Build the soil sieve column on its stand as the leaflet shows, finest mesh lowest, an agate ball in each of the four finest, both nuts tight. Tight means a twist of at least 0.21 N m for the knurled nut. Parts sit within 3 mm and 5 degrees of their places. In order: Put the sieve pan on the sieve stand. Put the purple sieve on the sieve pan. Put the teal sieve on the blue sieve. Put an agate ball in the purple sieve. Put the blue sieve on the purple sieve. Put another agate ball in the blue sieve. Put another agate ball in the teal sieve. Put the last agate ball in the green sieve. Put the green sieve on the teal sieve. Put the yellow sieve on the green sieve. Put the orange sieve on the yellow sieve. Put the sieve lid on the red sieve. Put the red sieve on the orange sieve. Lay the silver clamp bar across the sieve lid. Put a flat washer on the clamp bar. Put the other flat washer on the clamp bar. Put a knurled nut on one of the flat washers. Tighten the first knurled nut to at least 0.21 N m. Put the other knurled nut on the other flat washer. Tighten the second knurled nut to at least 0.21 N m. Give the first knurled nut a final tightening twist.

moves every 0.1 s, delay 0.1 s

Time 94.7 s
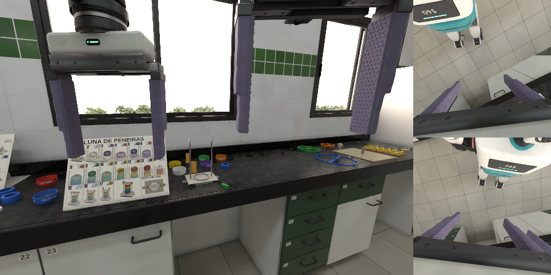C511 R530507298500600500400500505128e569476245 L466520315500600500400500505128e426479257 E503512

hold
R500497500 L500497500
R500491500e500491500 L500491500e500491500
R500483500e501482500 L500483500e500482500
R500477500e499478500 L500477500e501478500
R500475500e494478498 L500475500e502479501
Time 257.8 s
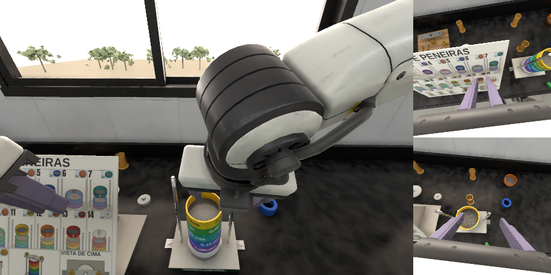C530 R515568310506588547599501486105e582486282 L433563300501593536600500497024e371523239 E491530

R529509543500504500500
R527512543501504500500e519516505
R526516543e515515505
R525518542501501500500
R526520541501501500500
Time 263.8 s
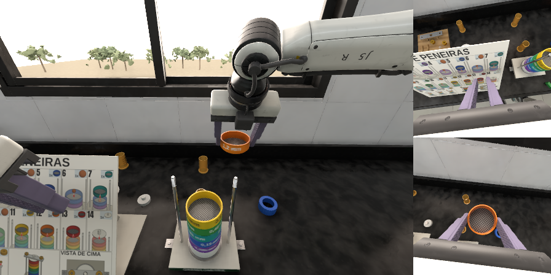C530 R521558347504586550600500492081e590499290 L433563300501593536600500497024e371523239 E491530

R472475461499498500500e482478490
R475479456499498500500
R479482453500498500500
R483488451
R485495450499499500500
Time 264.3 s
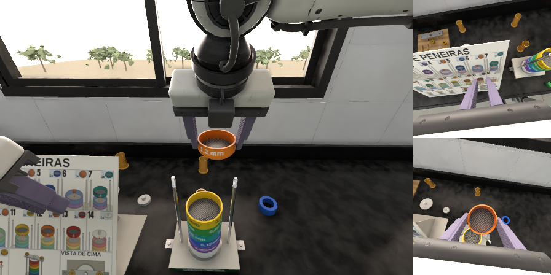C530 R507546324502586551600500496081e581488285 L433563300501593536600500497024e371523239 E491530

R488509454
R490523460e486492494
R492537472e486496499
R495544483
R498538492
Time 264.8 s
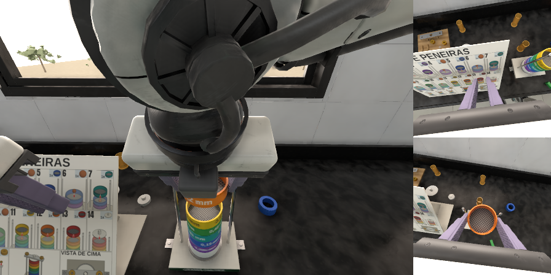C530 R501557303502586550600499496081e573482281 L433563300501593536600500497024e371523239 E491530

R499526497
R500513499500499501500
hold
hold
hold
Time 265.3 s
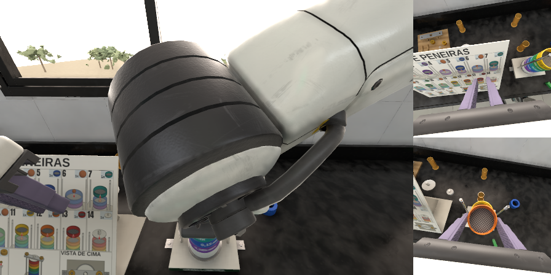C530 R501567302501586550600500497081e569484284 L433563300501593536600500497024e371523239 E491530

hold
hold
R500505515
R499510529
R500514525 L500500501
R500515513
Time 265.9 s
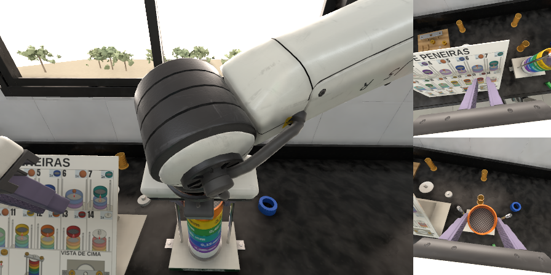C530 R501569309501587550600500497081e570487286 L433563300501593536600500497024e371523239 E491530

R500514503
R500512500
R500507500
hold
hold
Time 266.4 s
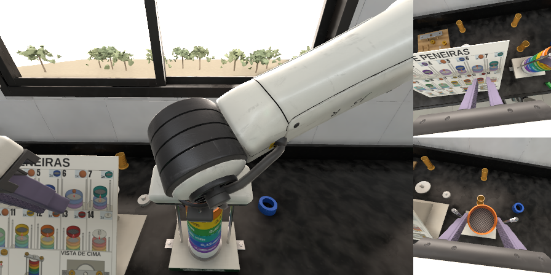C530 R501575311501586551600500497081e569490289 L433563300501593536600500497024e371523239 E491530

R501502499
R501502498499500500510
R501502498499500500508
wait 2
R500501500
hold
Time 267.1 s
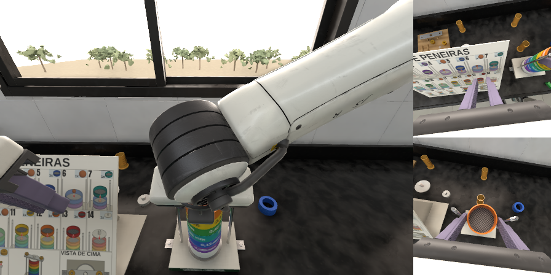C530 R501575311501587550600500497089e569490289 L433563300501593536600500497024e371523239 E491530

R500498498
R500490490
R499482482
R497479479500499500500
R493479483500497499500
R482478497499492499500
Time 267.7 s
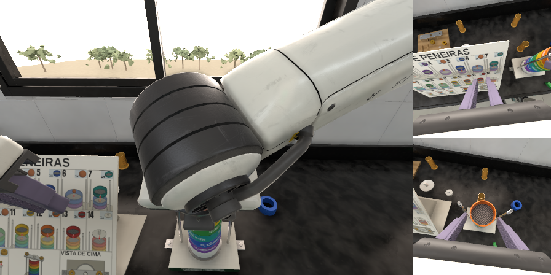C530 R500569304501587550600501498089e569486286 L433563300501593536600500497024e371523239 E491530

R472476512498487500500e497501502
R469474526499484500500e500505506
R471472535502483501500e502508508
R478471541505483502500e508510508
R484469545506483502500e513510508
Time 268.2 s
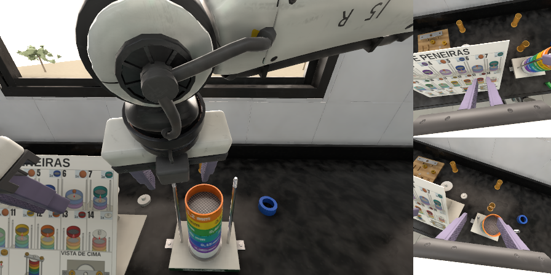C530 R487556312490587548598500521089e568487287 L433563300501593536600500497024e371523239 E491530

R489469546506483502500e514512508
R491471544505484503500e513512508
R494478535504487502500
R496484524503491501500
R498491512502495501500
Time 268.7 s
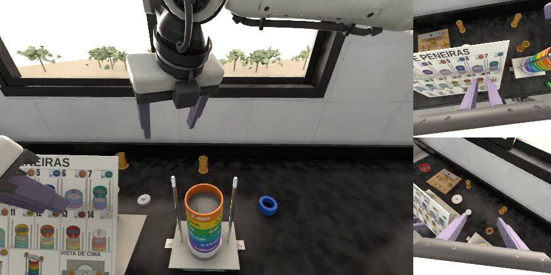C530 R481540335472582550587500549089e574493291 L433563300501593536600500497024e371523239 E491530

R499497504
hold
hold
hold
hold
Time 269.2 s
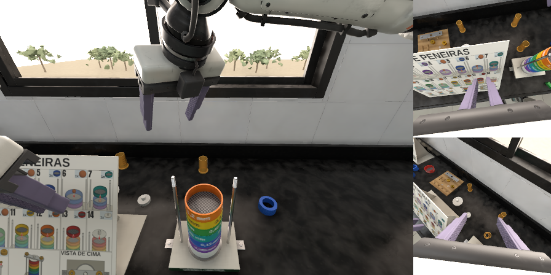C530 R481538339469581550585500553089e575494292 L433563300501593536600500497024e371523239 E491530

B500500504
B500500515
B501500531
R498500499 L499500499 B502500547
B502500559
B502500566
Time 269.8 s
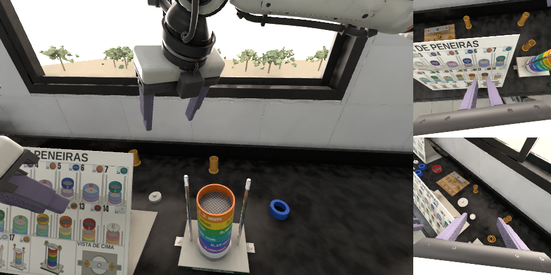C530 R480538338469581550585500553089e574494292 L433563300501593536600500497024e371523239 E491530

L499500499 B501500568
B501500566
B502500559
B502500549
L501500501 B501500535
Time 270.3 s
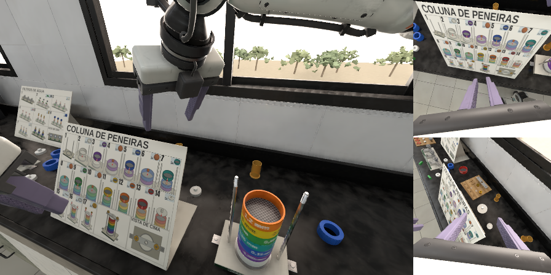C530 R480538338469581550585500553089e575494292 L433563300501593536600500497024e371523239 E491530

B500500519
R501499500
R502500501 L501500501
hold
hold
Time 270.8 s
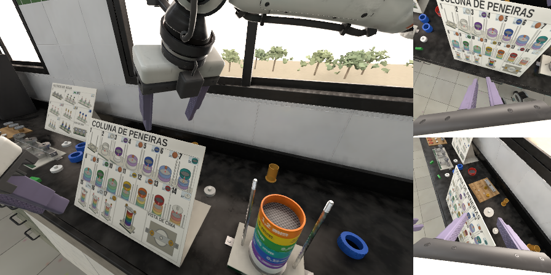C530 R481538339469581550585500553089e575494292 L433563300501593536600500497024e371523239 E491530

L500500500
hold
hold
R499500513500497500500
R497501527499493500496
R495504540499490499500
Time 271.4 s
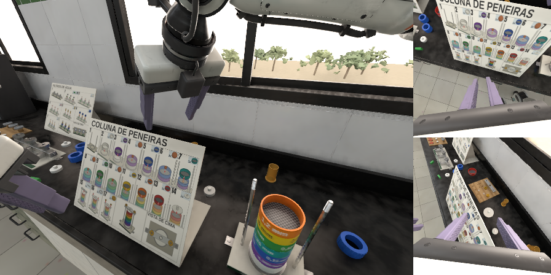C530 R481538341468581549584500554089e575495293 L433563300501593536600500497024e371523239 E491530

R494508547499487499496
R493514549499486499496
R494520548499486499500
R494528542500487500500
R494536535501488501496
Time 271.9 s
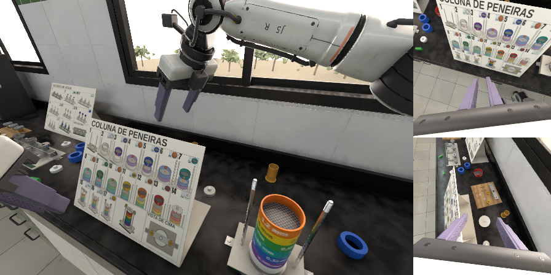C530 R478544365460583538569500572081e567508302 L433563300501593536600500497024e371523239 E491530

R495543525503489503500
R496548517504490504496
R497551511504492505500
R497552507504493506496
R497552504504494507500
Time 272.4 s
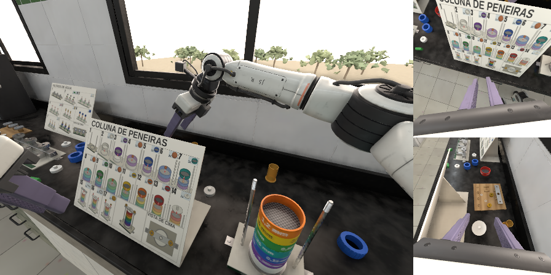C530 R475568377449580532553500585073e567525308 L433563300501593536600500497024e371523239 E491530

R498552502504495507496
R498551500504495507500
R498548499504495507496e511534499
R498538499503496506500e506526499
R499526499502498504496
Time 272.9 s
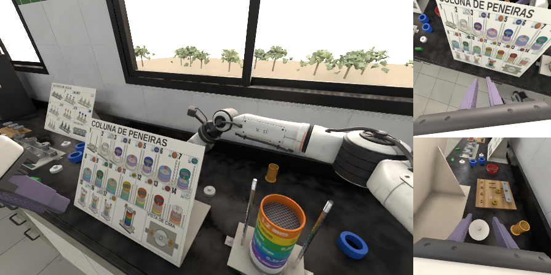C530 R474596378436570531544500590061e574545309 L433563300501593536600500497024e371523239 E491530

R499513499501499502500
R500504499500499501496
hold
R500500501500500500496
hold
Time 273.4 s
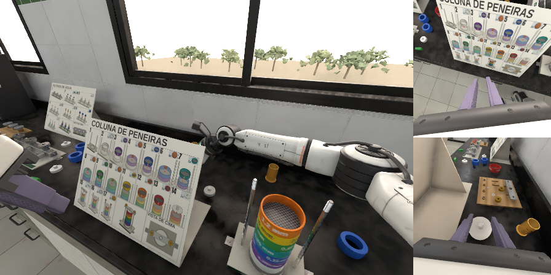C530 R474603378432567531541500591053e576550308 L433563300501593536600500497024e371523239 E491530

R500500500500500500496
hold
R500500500500500500496
R500500500
R500503500500500500496
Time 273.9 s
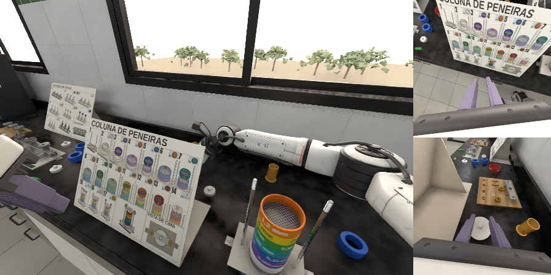C530 R474603378432567531541500591041e576550308 L433563300501593536600500497024e371523239 E491530

R500513500
R500523500500500500496
R500524500
R499517500500500500496
R499508500
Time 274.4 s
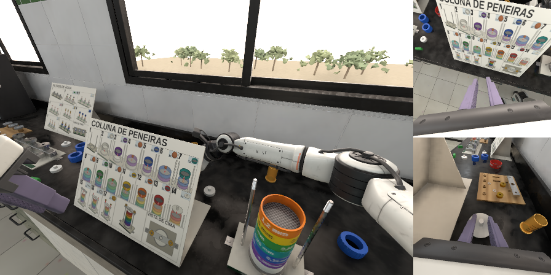C530 R474611378432567531541500591033e575554307 L433563300501593536600500497024e371523239 E491530

R500503500500501500497
hold
R501500500500500500496
hold
R500500500500500500496
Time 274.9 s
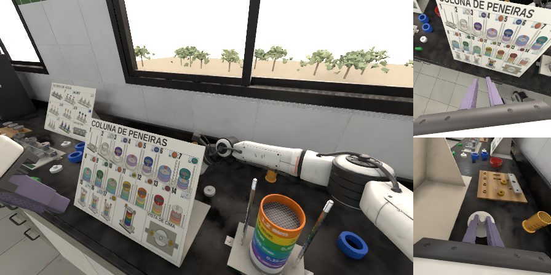C530 R474613378432567531542500591022e574556307 L433563300501593536600500497024e371523239 E491530

hold
R500500500500500500496
hold
R500500500500500500496
hold
R500500500500500500496
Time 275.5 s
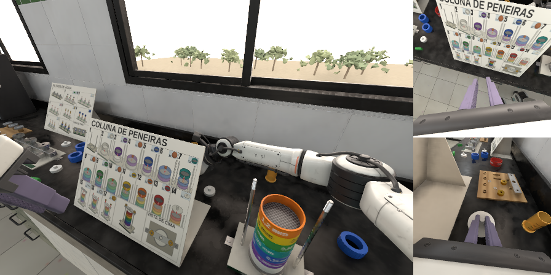C530 R474613378432567531542500591016e574556307 L433563300501593536600500497024e371523239 E491530

R500500500500500500505
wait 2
R500487500 L498494508501497500500
R500472500 L496486517502493500500
R501459500 L494478526504489500500
R501452499499501500500 L493474533505486500500
R501447498499502500500 L492472536505485501500
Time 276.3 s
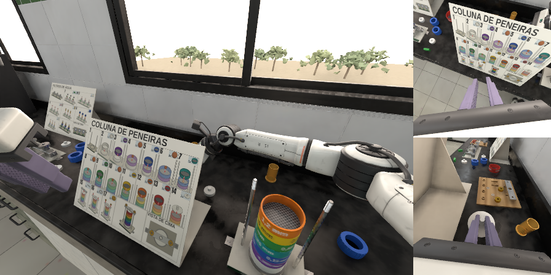C530 R474597378432567532543500591016e577547308 L431554311495592540599500513024e375518245 E491530

R502447498500503500500 L492471536505485502500
R502447498500503500500 L492471535505485502500e518481519
R502447498500503500500 L492473534505486502500e519481517
R503447498500503499500 L493478528504489502500
R503448497500503500500 L495485519503492501500
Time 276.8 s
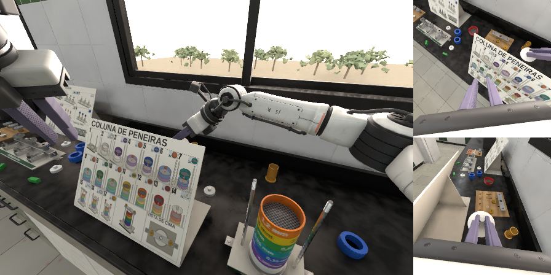C530 R475568377435567536548500588015e578531307 L427540329482588543593500538024e385509256 E491530

R503448495500504500500 L497491510503496501500
R504448492500505500500
R505449486500506500500e504468490 L500500500501500500500
R508454479500507500500
R511464470500509500500
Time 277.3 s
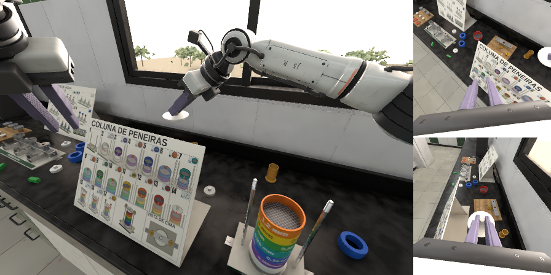C530 R478540370439567542557500582015e580515303 L426538332480587545591500541024e386508257 E491530

R513474463500511500500
R514483457499511500500
R514488455499511500500
R512493462499509499500
R509497473499506499500
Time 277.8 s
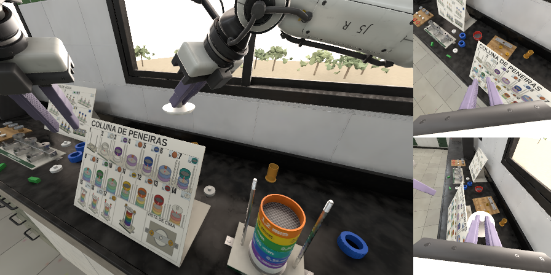C530 R484531350447566553571500570016e589505295 L426538332480587545591500541024e386508257 E491530

R504499486
hold
hold
hold
hold
B500500496
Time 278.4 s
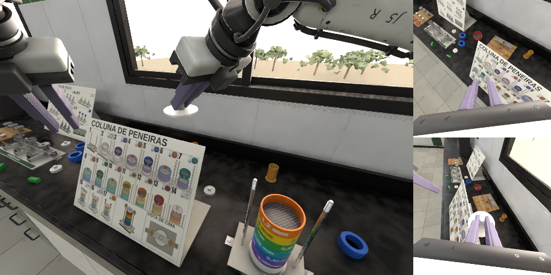C530 R486530345450567554573500568016e591502292 L426538332480587545591500541024e386508257 E491530

B500500489
B500500480
R501500500 B500500472
B500500465
R501500500 L501500501 B500500458
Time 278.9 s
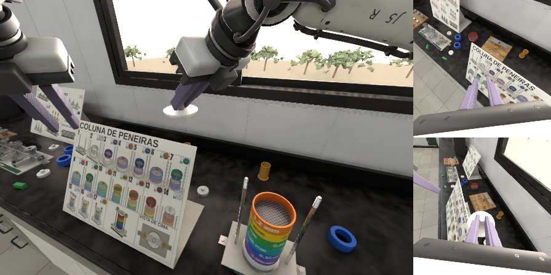C530 R486530345450567554573500568015e591502292 L426538332480587545591500541024e386508257 E491530

R501500500 B500500451
B500500444
R501500500 B500500438
B500500433
R501500500500501500500 L501499500 B500500429
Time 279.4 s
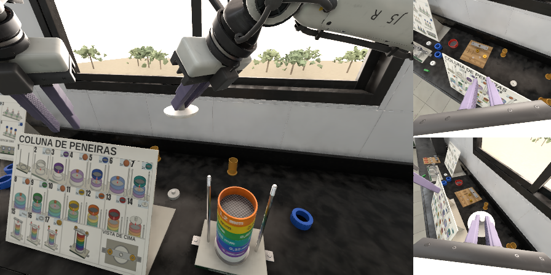C530 R486530345450567554573500568015e592502292 L426538332480587545591500541024e387508257 E491530

B500500425
B500500422
L500500500 B500500420
B500500419
B500500418
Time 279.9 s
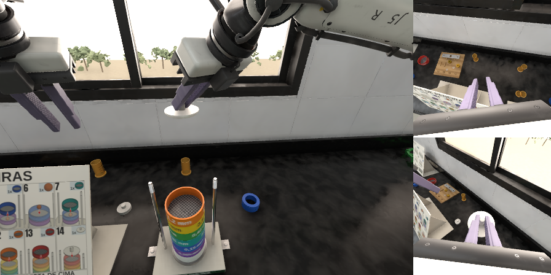C530 R486530345450567555574500567015e592502292 L427538332480587545591500541024e387508257 E491530

B500500417
B500500418
B500500420
B500500423
B500500427
